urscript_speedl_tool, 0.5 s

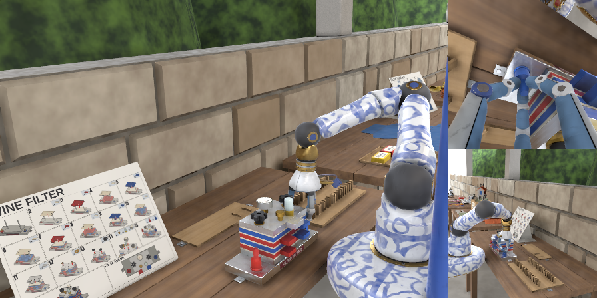R 207 559 1165, -6 100 -5, -69 -8 -72, 8, tips 0 -11 146, 12 7 146, -10 6 147. Base. Camera 630, -1 28 96, 100 5 0

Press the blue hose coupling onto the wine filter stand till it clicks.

speedl(in_tool([0.000, 0.000, 0.000, 0.00, 0.00, 0.00]), a=5)
rq_move(211)
set_thumb([0.000, -0.021, 0.004])
set_index([0.020, 0.011, 0.004])
set_middle([-0.025, 0.013, 0.005])
set_base([0.000, 0.000, 0.000])
